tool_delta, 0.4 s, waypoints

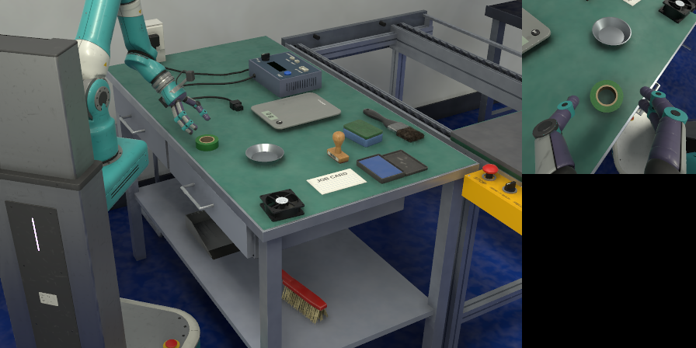R -176 851 1762, 65 69 -32, -34 -11 -93, 79, tips 0 -47 122, 10 46 123, -10 46 123. Camera 918, -1 50 87, 100 1 0

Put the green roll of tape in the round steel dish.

R489497527500500500492t500507500i500494500m500494500
